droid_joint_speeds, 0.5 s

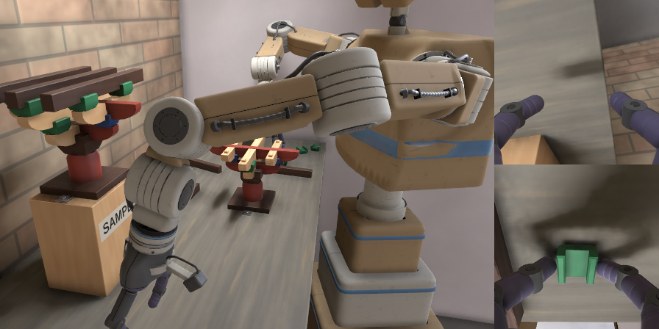R joints 109 51 -125 130 -66 9 -88, 232 -300 22, -25 8 -96, -31 -95 0, 34, tips 0 -26 146, 0 25 147. L joints 105 41 -125 53 -57 26 -6, 543 456 63, 24 -11 -97, 43 90 0, 58, tips 0 38 146, 0 -37 146. Torso joints 428. Base. Camera 402 909 487, -4 -93 -37, -100 4 1

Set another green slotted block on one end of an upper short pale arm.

[0.06, 0.01, 0.03, 0.03, -0.03, 0.05, 0.03, 0.90, 0.000, 0.058, -0.026, 0.000, -0.081, -0.045, 0.00, 0.00, 0.00, 0.00, 0.00, 0.00, 0.00, 0.53, 0.000, 0.000, 0.000, 0.000, 0.000, 0.000, 0.000, 0.000, 0.000, 0.000]
